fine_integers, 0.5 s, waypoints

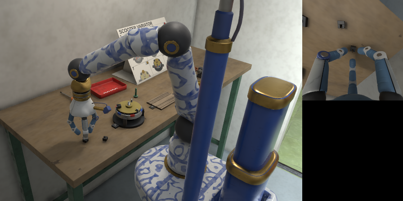R 368 224 44, 1 0 -100, 0 100 0, 30, tips 0 -23 147, 20 12 147, -20 11 147. Base. Camera -329 700 667, 55 -67 -50, -75 -66 6
36831,22414,4395,14,31360,61,3016,0,-2301,14661,1999,1158,14692,-2008,1146,14688,0,0,0

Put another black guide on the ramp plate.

36576,22711,1965,-4465,31045,62,2162,0,-1751,14661,1449,808,14692,-1459,846,14688,-6,-3,2
